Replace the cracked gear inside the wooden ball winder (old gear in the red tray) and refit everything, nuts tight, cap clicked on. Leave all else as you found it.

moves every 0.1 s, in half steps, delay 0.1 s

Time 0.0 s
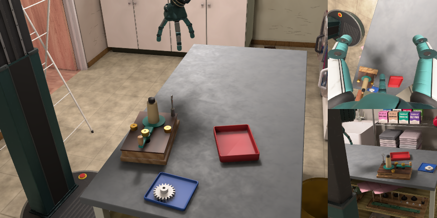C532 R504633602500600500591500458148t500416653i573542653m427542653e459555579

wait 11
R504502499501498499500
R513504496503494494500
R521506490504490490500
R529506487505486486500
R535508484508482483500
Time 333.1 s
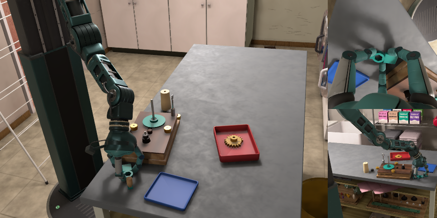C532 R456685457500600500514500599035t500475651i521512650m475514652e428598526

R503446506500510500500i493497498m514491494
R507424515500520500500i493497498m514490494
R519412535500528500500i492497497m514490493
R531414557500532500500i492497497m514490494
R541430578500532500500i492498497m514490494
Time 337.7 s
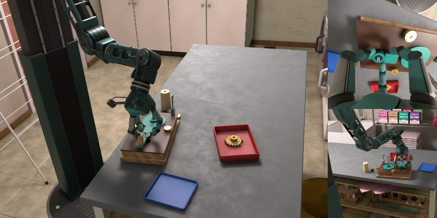C532 R471669487502600502555497583042t500471651i525514652m473516652e430606545

Rt500495501i505503501
Rt500497501
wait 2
Rm500500501
R500498500
R500496500
hold
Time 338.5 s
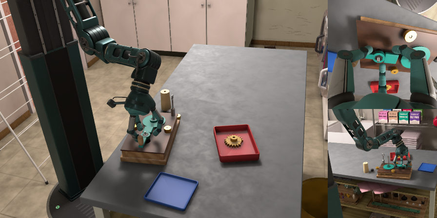C532 R471668487502600501555497583055t500465652i531518653m469518653e430606545

hold
hold
R500484500t500505500i496497500m505497500
R500466500t500510500
R501446499t500505500i495497500m505497500
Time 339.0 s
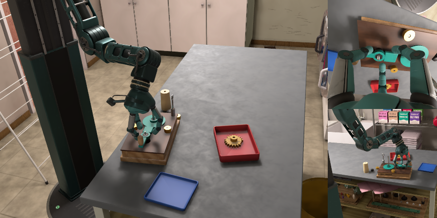C532 R471666487502600501555497583050t500467652i529517653m471517653e430606545

R503434503500498500500t500505500i495497500m505497500
R512426520500484500500i495497500m505497500
R525426541500468500500t500503499i497498499m504498498
R538440561500462500500t500507498i492496497m508495497
R547456578499460501500t500501500i499500500m501500500
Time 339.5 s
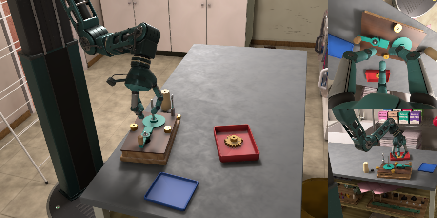C532 R475648492503600501542498591034t500475652i522513652m478513652e431607547

R551470585499460501500t500499501
R554478585500460500500
R554482585500460500500
R553486587500460500500
R551504585500460500500
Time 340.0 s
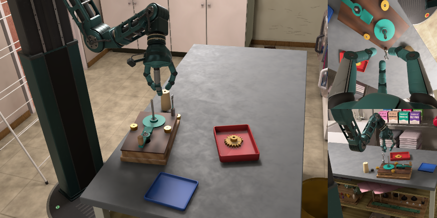C532 R488641515501600500507500600033t500475652i522512652m479512652e432608556

R550526578500460500500
R539556563500460500500
R529580548500460500500
R518596531500462500500
R510600518501462499500
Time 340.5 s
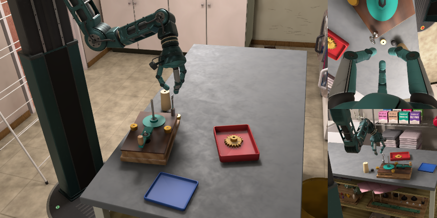C532 R499654532500600500470500595033t500475652i522513652m478512652e431610563

R504596510501464499500
R504584504500468500500
R501566501499474499500
R501548501499482499500
R500526500
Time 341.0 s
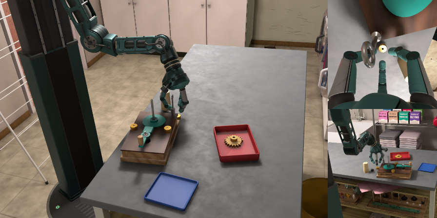C532 R500675534500600500444500583033t500475652i522513652m478512652e427611564

R500508500501498499500
hold
hold
R499510499
R497522497
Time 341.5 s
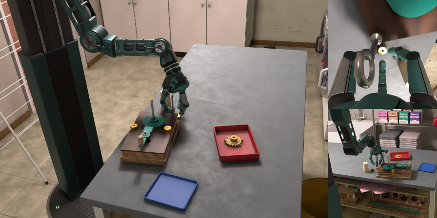C532 R500677534500600500442500582033t500475652i522513652m478512652e426611564

R497526497500498500500
R500522500
R500518500
R500512500
R500506500
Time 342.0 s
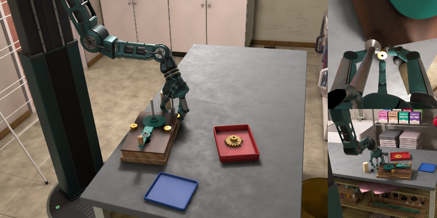C532 R500683534500600500442500581033t500475652i522513652m478512652e427611564

R500502500
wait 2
Rt500506500i495497500m505497500
Rt500511500i491495500m509495500
Rt500503499i496498499m504498499
Rt500505497i492495496m508495496
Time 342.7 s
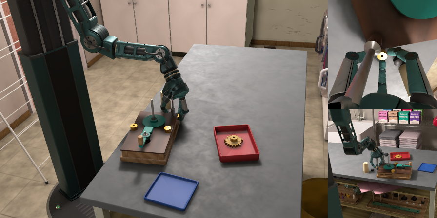C532 R500684534500600500442500581024t500480653i518511653m482510653e427611564

Rt500509495i487493493m512493493
hold
Rt500509496i488493494
hold
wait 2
R500488500
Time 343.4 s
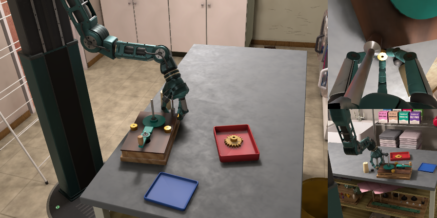C532 R500684534500600500442500581021t500481652i517510652m484509652e427611564

R500472500
R499448499500502500500
R497426497500504500500
R496408493500504500500
R494396489500504500500
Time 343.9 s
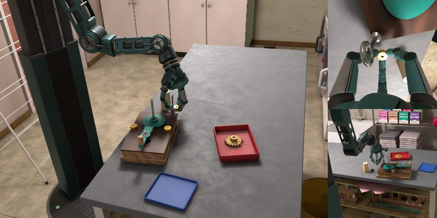C532 R499671534501600500443500582021t500481652i517510652m484509652e425612565

R490394479501504501500
R484400468500504503500
R474414452499504501500
R463434434500504500500i489492493
R454466417501504501500i489492493
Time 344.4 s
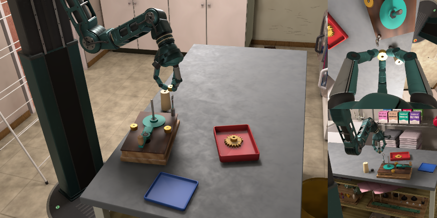C532 R495646525501600499446501584021t500481652i517510652m484509652e427611562

R450494408501506501500i489492493
R447512405500506500500i489492494
R449518406i489492494
R449524409499504501500i489492494
R452528412497504500500i489492494m510493494
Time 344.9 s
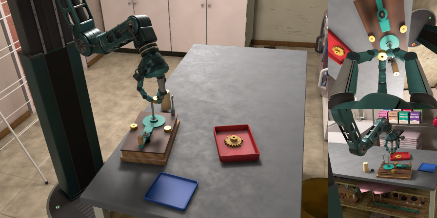C532 R482646501501600501450500586021t500481652i516510651m484509652e424611555

R457536423499504499500i489492494m510493494
R465542438i489492494m510493494
R477544461500498500500i489492495m510493495
R488540480499492501500i489492494m510493495
R497528492i489491494m510493495
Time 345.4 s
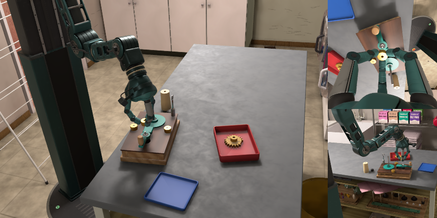C532 R472656485501600501450499587021t500481652i517510651m484509651e421610549

R500516500i489491494m510493495
R500506500499500499500i489491494m510493495
Ri489491494m510493495
R500498500i489491494m510493495
Ri489491494m510493495
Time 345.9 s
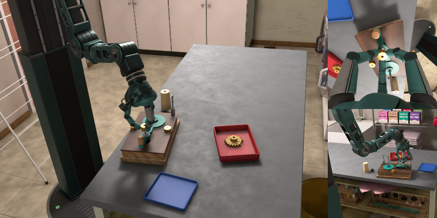C532 R472659484501600500449500586021t500481652i517510651m484509651e420610549

Ri489491494m510493495
Ri490491494m510493495
R501502501i490491494m510493495
R500508503i490491494m510493495
R499516501i490491494m510493495
R500522500i490491494m510493495
R500522500i490490494m510493495
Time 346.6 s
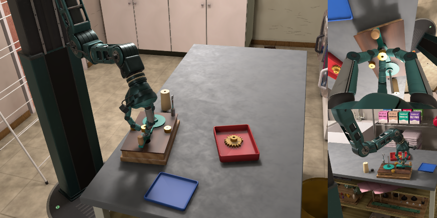C532 R472662484501600500449500586021t500481652i517510651m484509651e420610549

R500516500i490490494m510493495
Ri490490494m509493495
R501502501i490490494m509493495
R501500501500510500500i490490494m509493495
R501500501500524500500i490490494m509493495
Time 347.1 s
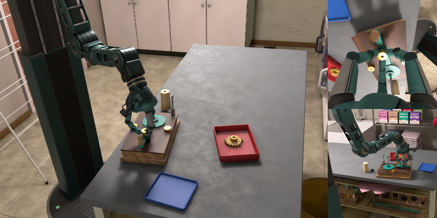C532 R472664484500600500449500586021t500481652i517510651m484509651e420611549

R501500501500548500500i490490494m509493495
R500500503501582501500i490490494m509493495
R501500501501604501500i490490494m509493495
R501502501500614500500t500510496i490490494m509493495
R501500501499616501500i490490494m509493495
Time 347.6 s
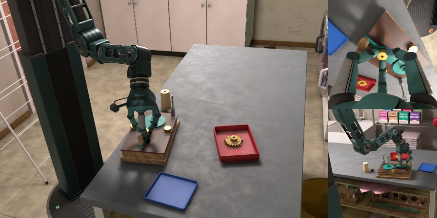C532 R472665484501600501511499599021t500481652i517510651m484509651e425609548

R501500501500614503500i490490494m509493495
R501500501501614501500i490490494m509493495
R501500501501614501500i490490494m508493495
R501500501501614501500i491490494m508493495
R501500501501614501500i491490494m508493495
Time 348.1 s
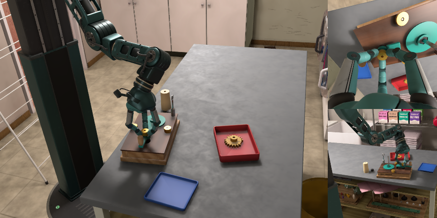C532 R472665484501600500591500541021t500481652i516509651m484509651e439599537

R500500503501590501500i491490494m508493495
R500498503501546501500t500510495i491490494m508493495
Ri491490494m509493495
Ri491490494m509492495
Ri491490495m509492496
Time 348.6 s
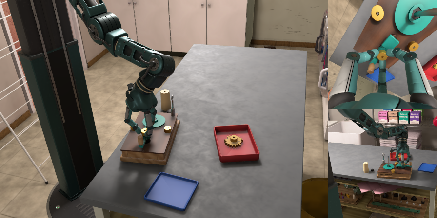C532 R472665484500600500600500491021t500481651i516509651m484509651e445591528

R501500501t500505498i495495498m505496498
Rt500500501i499500500m501500500
R501502501501490499500t500499500i501500500m499500500
R501502501500476500500t500499500i501501500m499501500
R501502501500448500500t500498499i502501499m498501499
R501500501500416500500
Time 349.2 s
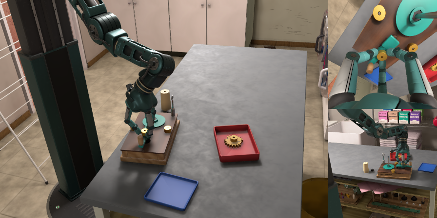C532 R472665484500600500600500499024t500479652i518510652m482510652e444591529

R499500501500396500500i501501500
R499500501499388499500
R499500501499388499500
R499500501500388500500
R500500500500388500500
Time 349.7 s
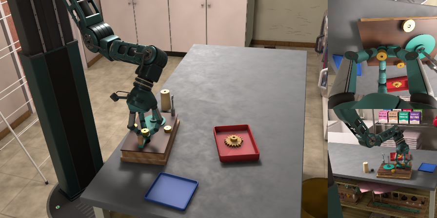C532 R473665485501600500563499578028t500477652i519511651m481511651e434604542

R500500500500388500500
R497500500499388499500
R497500500499390499500
R499500499497412500500
R500500497497454500500t500499500i501500500m499501500
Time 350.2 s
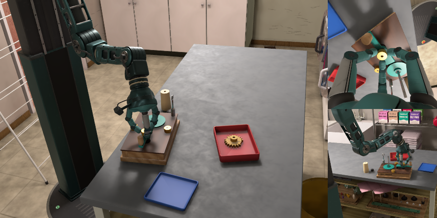C532 R472665485500600501467499594028t500477652i519511651m481511651e422610549

Rm499501501
hold
Rt500499501i501501501m499501501
hold
Ri501501501
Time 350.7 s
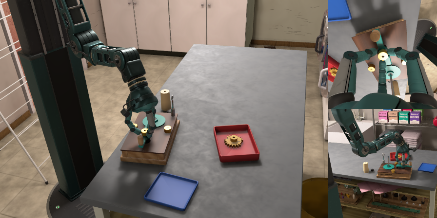C532 R473665484500600499449501586030t500476652i520512652m480512652e420611550

R499500501t500499500m499501500
R499502501
hold
R499500501
hold
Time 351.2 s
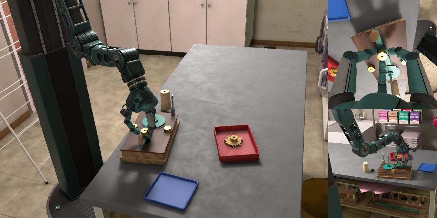C532 R472665485500600500449500586033t500475652i521512653m479512652e420611550

Rt500502500i498499500m501499500
Rt500505500i495497500m504498500
R500500497500502500500
R500500497500514500500t500505500i496497500m504498500
R500500500500532500500t500499500i499499500m504498500
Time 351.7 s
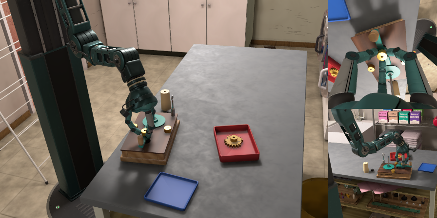C532 R472665484500600500450500587025t500479652i517510653m482511652e420611550

R500502503500562500500t500502499i496498498m503498499
R500504503501592501500t500506497i491495495m506496496
R501502499500610500500t500508496i491495495m507496496
R501502499500614500500t500509496i491495495m508495496
R501500499500614500500t500510496i490494495
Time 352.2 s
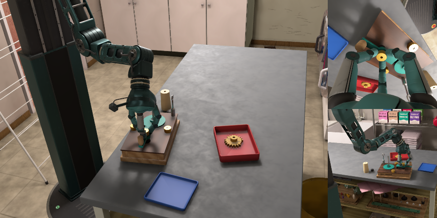C532 R472665485500600500520500598022t500479652i515509652m483510651e426608548

R501500499500612500500t500510496i489493495m510494495
R500500500500612500500t500510496i488493494m511493494
R500500500500614500500
R499500499501614501500t500510496
R499498499501608501500
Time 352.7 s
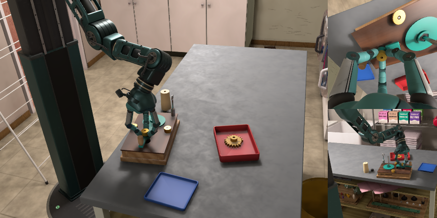C532 R472665485501600500594499533021t500480652i515509652m484509651e439599536

R497498500501572501500
hold
R496498501500504500500
hold
hold
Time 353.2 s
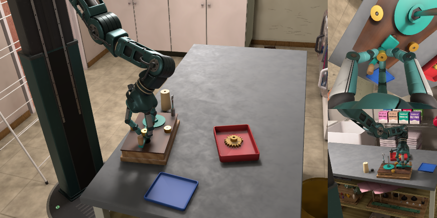C532 R472665484500600500600500491021t500481652i515509652m483510651e445590528

Rt500507497i490494495m509494496
R499500501500496500500t500503499i496498499m504498499
R497498500500482500500t500499500i501500500m499500500
R497496500500464500500t500499500
R499498501499432499500t500498499i501501499m499501499
R501500501500402497500t500497500i502501499m499501499
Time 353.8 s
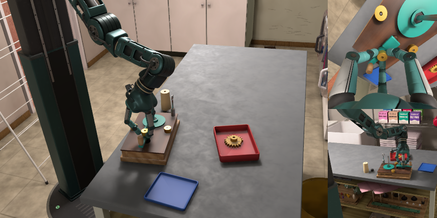C532 R472665484500600500600500503024t500480652i517510653m481511652e444592530

R501500501500388500500m498501500
R500500500499388501500m499501500
R499500501500388500500i503502501m499501501
R499500501500388500500t500499501m499501501
R497500500499388499500
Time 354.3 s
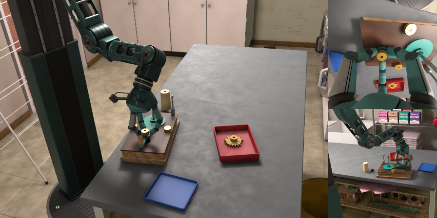C532 R472665485500600501555499584029t500477652i519511652m480512652e433604543

R497500500499388499500t500499500
R499500499499390499500t500499500
R500500500499396499500m499500500
R500500497499432499500
R500500497499472499500
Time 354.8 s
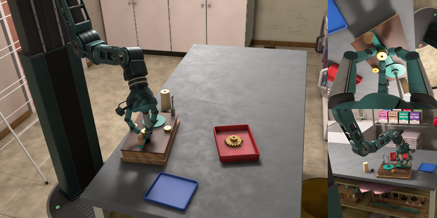C532 R472665485500600500459500591032t500475652i521512652m479512652e421610550

hold
hold
R499500501501502501500t500502500i498499500m502499500
R499500501501506501500t500505500i496497500m504498500
R500500500500516500500
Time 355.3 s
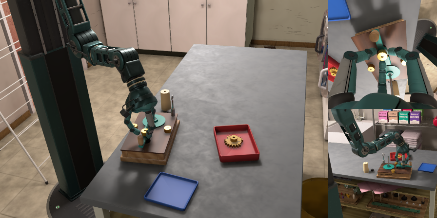C532 R472665484500600500448500586032t500476652i521512653m479512652e420611550

R500500500500534500500t500505500i495497500m504498500
R500502500501566501500t500501499i498499499m501499499
R500504503501594501500t500504498i495497497m505497497
R501502501499610501500t500507497i493496496m508496496
R503502500499614501500t500508497i493496496m508495496
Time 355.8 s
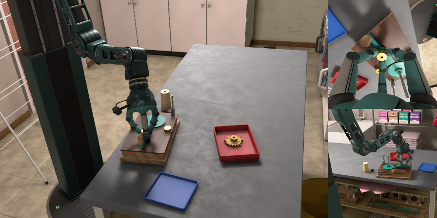C532 R472665485500600501491499600023t500479652i516509652m483510652e424609548

R501500499500614500500t500509496i492495496m509495496
R500500500500612500500t500509496i491495495m510494495
R500500500500612500500t500510496i490494495m512493495
R500500500500614500500t500510496m512493494
R500500500500614500500
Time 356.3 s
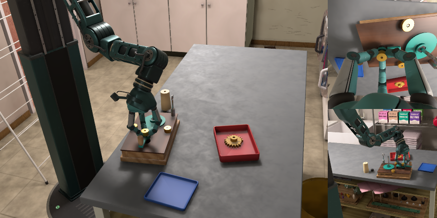C532 R472665485501600500581500559021t500480652i515509651m483510651e437601539

R499498499501606501500
R497498500501566501500
R497498500501526501500
hold
hold
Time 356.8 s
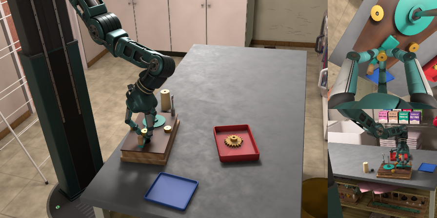C532 R472665484500600500600500491021t500481652i515509651m483510651e445591528

Rt500507497i492495496m509494496
R497500500500494500500t500502499i497498499m503498499
R497498500500480500500t500499500i501500500m499500500
R499496501499464499500t500499500i501501500
R500498500499432499500t500498500i502501500m499501500
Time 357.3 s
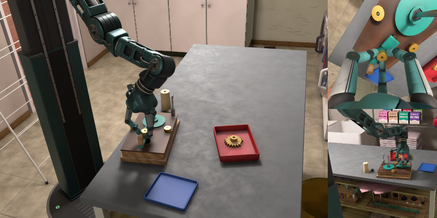C532 R472665484500600500600501496023t500480652i516509652m482510652e444591529

R500500500499402499500t500497500i502501500m499501500
R500500500500388500500m498501500
R499500501500388500500i502501500
R500500500500388500500t500499500i502501500
R499500501499388499500t500499500i502501500m499501500
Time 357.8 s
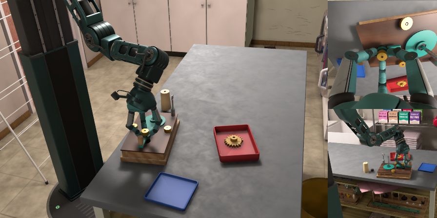C532 R472665484500600501571499571029t500477652i519511652m480512652e435602540

R497500500499388499500t500499500i502501500
R497500500500388500500
R499500499500390500500
R500500500499396499500
R500500497496432499500
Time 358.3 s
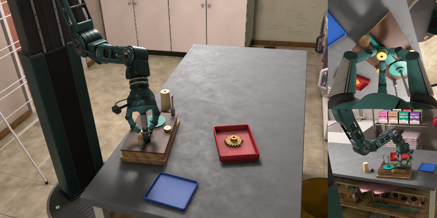C532 R472665485500600501477499597032t500476652i521512652m479512652e423610549

R500500497497472500500
hold
hold
R499500501501502499500t500502500i499500500m501499500
R499500501501506499500t500504500i497498500m504498500
